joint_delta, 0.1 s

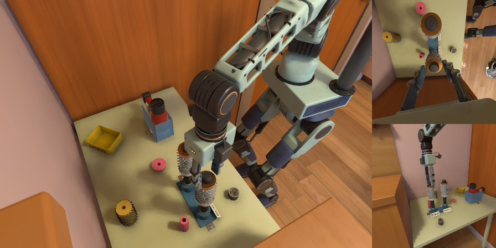R joints -42 41 -18 66 12 74 95, 541 322 1034, 0 0 -100, -94 -34 0, 54. Torso joints 354. Camera 687 610 1606, -20 -62 -76, -94 33 -2

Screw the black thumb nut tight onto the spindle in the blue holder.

R500499500498500502500500
